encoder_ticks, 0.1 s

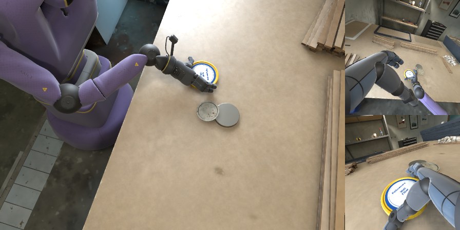R joints 54 10 -59 77 -12 -59 128, 682 -36 8, 59 54 -60, 71 -70 6, 83, tips 18 -31 90, 26 113 92, 7 113 92. L joints 95 41 -39 120 80 -95 112, 467 127 390, 8 -78 -63, -93 -28 23, 83, tips 17 11 104, 26 -92 107, 7 -92 107. Torso joints 296. Camera 710 -523 776, -11 37 -92, 96 27 0
2657,2166,1373,2924,1911,1379,3505,83,18,-31,90,26,113,92,7,113,92,3131,2516,1605,3408,2957,965,3317,83,17,11,104,26,-92,107,7,-92,107,296

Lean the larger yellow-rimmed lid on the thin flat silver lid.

2658,2166,1375,2926,1912,1375,3501,83,17,-31,90,26,113,92,7,113,92,3131,2515,1605,3407,2957,965,3316,83,17,11,104,26,-92,107,7,-92,107,296
